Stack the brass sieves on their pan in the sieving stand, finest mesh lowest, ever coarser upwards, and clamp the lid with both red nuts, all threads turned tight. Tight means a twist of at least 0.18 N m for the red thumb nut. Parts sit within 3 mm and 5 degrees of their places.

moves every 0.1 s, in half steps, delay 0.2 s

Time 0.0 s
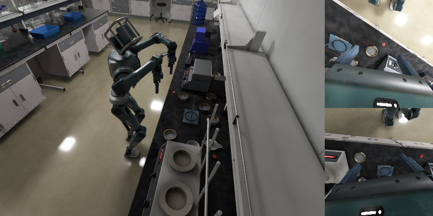C543 R498684498500600500488500599110e449644444 L525691575499600500489500599110e497647643

hold
B501498495
B502493483
B503487467
B505481452
B506475440
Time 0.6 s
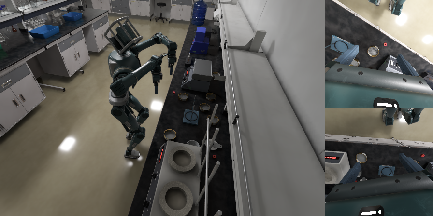C543 R496684492500600499493501600110e444644441 L526691568499600499494500600110e501647637

B507472432
B506471430
B506472430
B506474436
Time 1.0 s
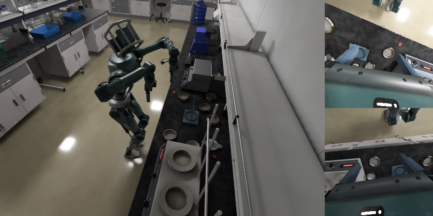C543 R484684468500600500512500599110e422645428 L528691536499600500513500599110e516647610

B506478445
B504483459
B502490475
B501496489
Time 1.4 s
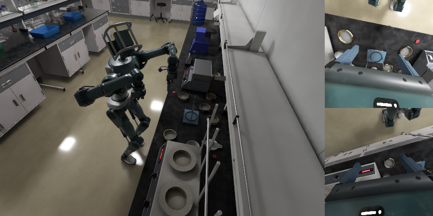C543 R469684450500600500528500596110e402645420 L524691510499600500529500596110e524647584

B503497489
B507493475
B511487457
B514482444
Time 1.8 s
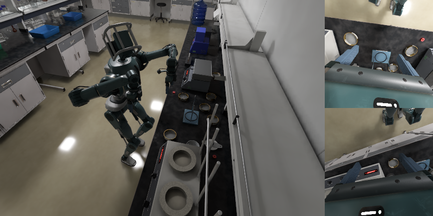C543 R465683446500600499533501594110e397644419 L523691504499600500534501594110e527647577

B517478434
B518477429
B517477429
B516479433
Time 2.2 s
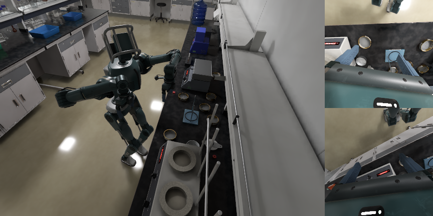C543 R449684430500600500550500587110e377645416 L516691475499600500550500586110e534647547

B514481441
B512485453
B508490468
B504496485
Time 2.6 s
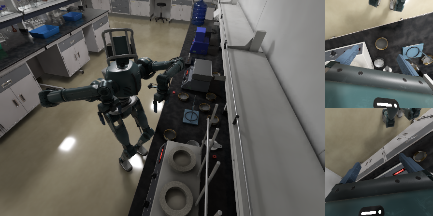C543 R432684417500600500564500577110e358645417 L506691451499600501565500576110e536647519

hold
hold
hold
hold
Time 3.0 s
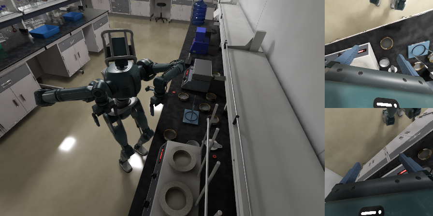C543 R429684417500600500566500575110e356645417 L504691448499600501567500575110e536647514

L520524489498508499460
L544550482495518497460
L562572475492524497460
L567576474491528496460
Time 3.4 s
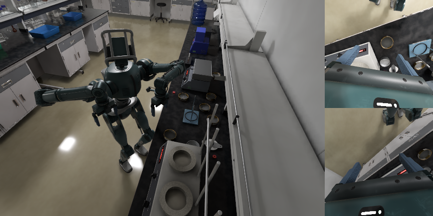C543 R429684416500600500566500575110e356645417 L508696446500600499571500570098e538650515

L569582475491528496460
L569580478491528496460e522544513
L571580479491528496460e520542514
L572580482490528493462
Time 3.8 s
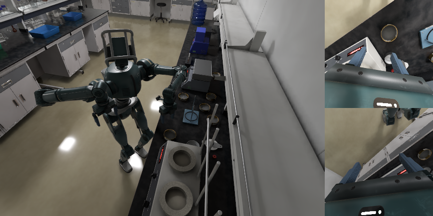C543 R429684416500600500566500575110e356644417 L522713441502600492584503555062e543661517

L572580482490528493500
L572580482491528496500
L569578478491528496500
L568580472489528495500
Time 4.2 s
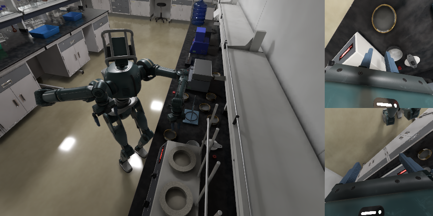C543 R429684416500600500566500575110e356645417 L538730437503599485593503536026e546671520

L566578466489530495500
L562574461492528494500e484544471
L556566459492526494500e477540467
L545554464492522497500e475538470
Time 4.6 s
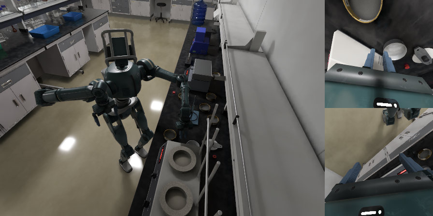C543 R429684416500600500566500575110e356645418 L552747431502598478599501516024e545682517

L526534477494512498500
hold
hold
L498498499500500500500
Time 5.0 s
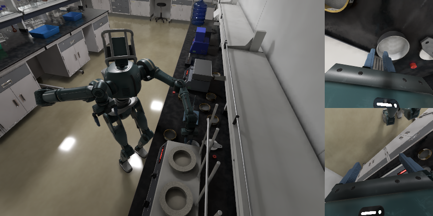C543 R429684416500600500566500575110e356644417 L558755426501597474600500506024e542688512

hold
hold
L497516500
L496534499
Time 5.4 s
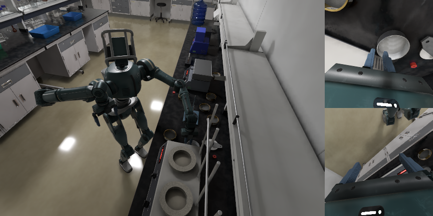C543 R429684416500600500566500575110e356644417 L558755426501597474600500506024e542687512

L494544498
L497540498
L497526500
hold
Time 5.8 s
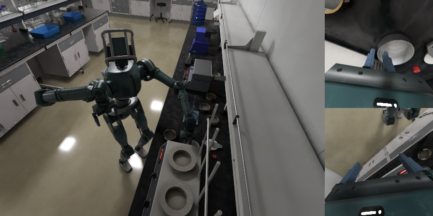C543 R429684416500600500566500575110e356644417 L557763426501597474600500506024e540692511

hold
hold
L500500500500500500477
hold
hold
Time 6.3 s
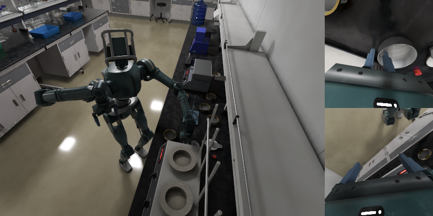C543 R429684416500600500566500575110e356644417 L557764426501597474600500506023e540692511

hold
hold
hold
L500486500
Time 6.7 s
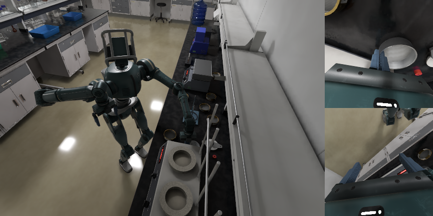C543 R429684416500600500566500575110e356644417 L557764426501597474600500506003e540692511

L498462503
L489448522500498500500
L472456554500494500500e546460567
L459470582500492500500e552462586
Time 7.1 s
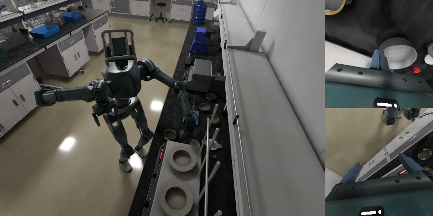C543 R429684416500600500566500575110e356644417 L556757427502597474600500506003e543689514

L457480595500490500500e545470588
L461488600500488500500e537478593
L466492603500488500500e529486594
L472496605502490501500e521490591
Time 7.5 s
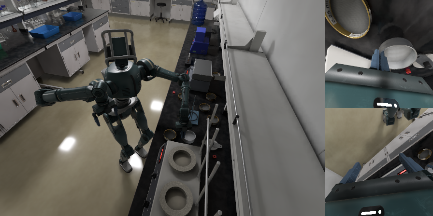C543 R429684416500600500566500575110e356645417 L548753446504596474599499514003e552682533

L480500608502490501500e516490592
L486508610502490501500e511492599
L493508610500488500500
L497508608500488500500
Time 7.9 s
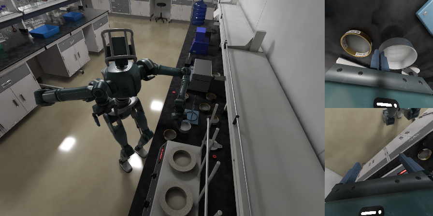C543 R429684416500600500566500575110e356645418 L543753468506597475598500521003e556681553

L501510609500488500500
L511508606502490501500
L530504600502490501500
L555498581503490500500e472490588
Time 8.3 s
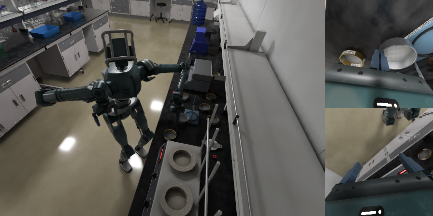C543 R429684416500600500566500575110e356645418 L543754491508596475596500529003e553681576

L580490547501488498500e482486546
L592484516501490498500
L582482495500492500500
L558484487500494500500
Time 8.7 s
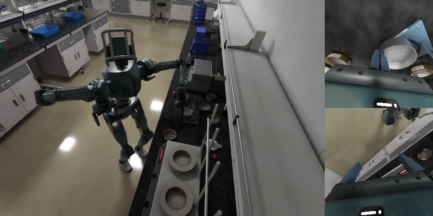C543 R429684416500600500566500575110e356644417 L557753502509597476593500537002e549679588

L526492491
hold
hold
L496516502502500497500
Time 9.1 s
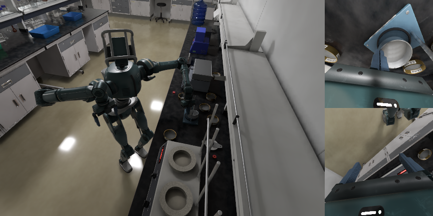C543 R429684416500600500566500575110e356644417 L565751501510597476592500539001e550679586

L496532502505500496500
L496534502
L499524502
L499522502
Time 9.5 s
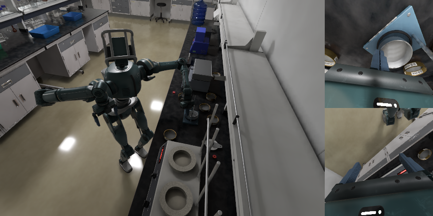C543 R429684416500600500566500575110e356644417 L565756501511597479592498539001e550680584

L500520500
L500514500
hold
hold
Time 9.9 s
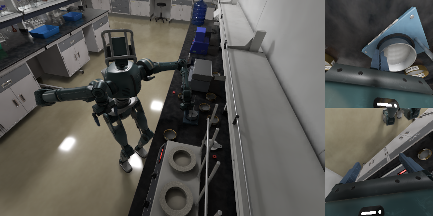C543 R429684416500600500566500575110e356644417 L564759501511597479592498539002e551681583

L499500502508500506500
L498496503516500509500
L499492502517500510500
L499490502517500510500
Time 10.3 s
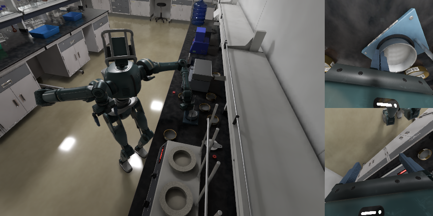C543 R429684416500600500566500575110e356645417 L564759501508599485592498539001e552681581

L500492500513500506500
L500496500
hold
hold
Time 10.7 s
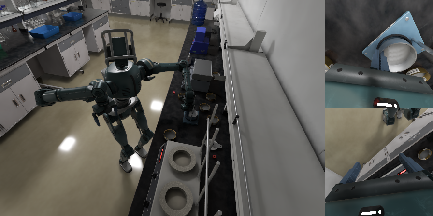C543 R429684416500600500566500575110e356644417 L564758501503600493592500539002e553680576

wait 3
L500500503
hold
L500500500
hold
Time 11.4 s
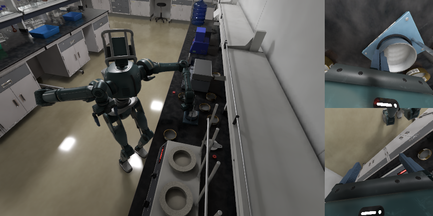C543 R429684416500600500566500575110e356644417 L564758502503600493592500539002e553680577

hold
L500506500
L500514500
L500518500
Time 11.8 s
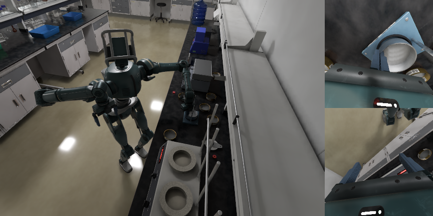C543 R429684416500600500566500575110e356644417 L564758502503600493592500539002e553681576

L500514500e502496494
Le502494494
L500506500502500501500
hold
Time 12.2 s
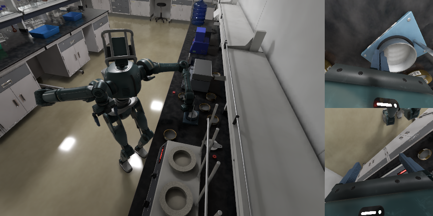C543 R429684416500600500566500575110e356645417 L564761502504600493592499539002e553680575

hold
L500506500497500500523
hold
hold
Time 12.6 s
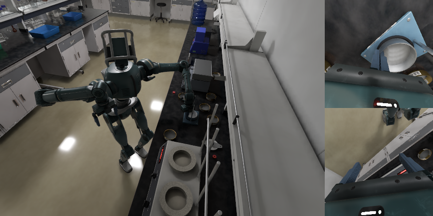C543 R429684416500600500566500575110e356645418 L564761502503600495592499539002e553680575

hold
hold
hold
L500496500
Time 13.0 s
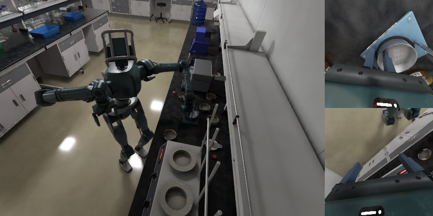C543 R429684416500600500566500575110e356645418 L564761502503600494592500539025e553681575

L500474500
L498450506
L486442534503498500500
L474446565
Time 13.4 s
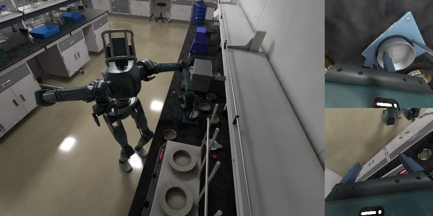C543 R429684416500600500566500575110e356645418 L564756502503600493592500539025e553679577

L472460588502496501500
L477472599502494501500
L497484601502494501500
L525492596502496501500
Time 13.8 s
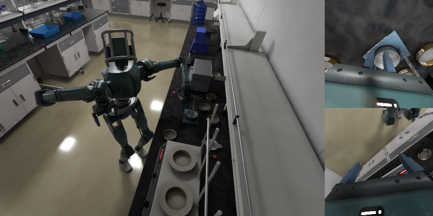C543 R429684416500600500566500575110e356645418 L559747519503600495591499542025e546678594

L555502581503496502500
L579510565503494502500
L593516546503494502500
L600520539502494501500
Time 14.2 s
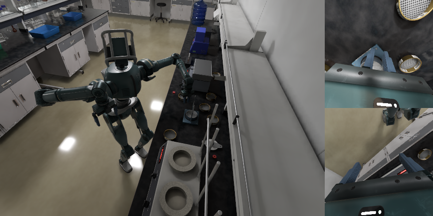C543 R429684416500600500566500575110e356645418 L568747536502600496589500545025e538679606

L599520533502496501500e523496475
L599518536503496500500e525496469
L599518540503494500500e524498466
L596516548503494500500e523500467
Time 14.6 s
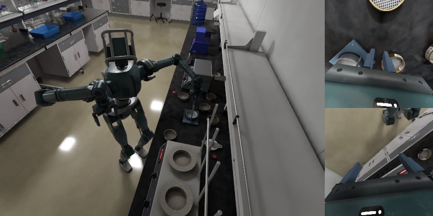C543 R429684416500600500566500575110e356644417 L589751544501600497588501548025e541678601

L591514555503494500500e523502465
L588512560503494500500e523502460
L581510565
L576508569502496501500
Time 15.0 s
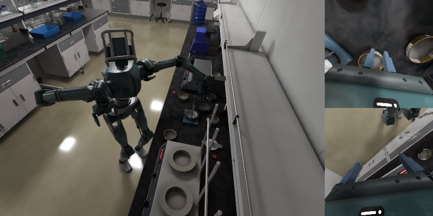C543 R429684416500600500566500575110e356645417 L608754556500600499586500552025e546679593

L567508562502494501500
L551506549
L529502528501498498500
hold
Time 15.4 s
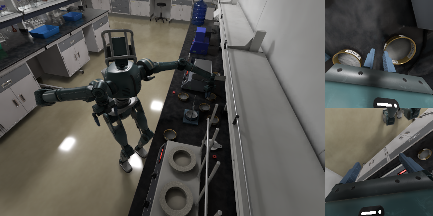C543 R429684416500600500566500575110e356645417 L622755569499600500584501554025e551682582

L502500501
hold
hold
L500516500
L500532500
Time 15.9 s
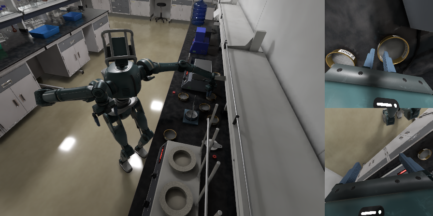C543 R429684416500600500566500575110e356644417 L624755570500600500584500554025e551683581

L498542499
L498538499
L498522499
L500508500
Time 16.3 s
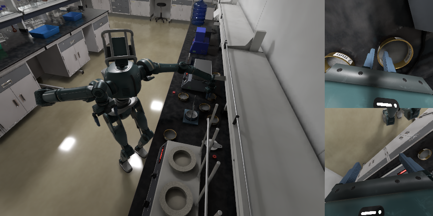C543 R429684416500600500566500575110e356644417 L623763570500600500584500554025e552686579

hold
hold
L500500500500500500476
hold
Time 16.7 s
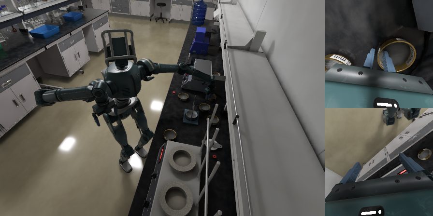C543 R429684416500600500566500575110e356644417 L623764570500600500584500555025e552687578

hold
hold
hold
hold
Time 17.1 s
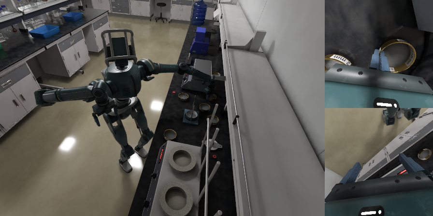C543 R429684416500600500566500575110e356644417 L623764570500600500584500555003e552687578

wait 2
L500496500
L497474498
L490452497
L466452493500504500500
L442466486500510500500
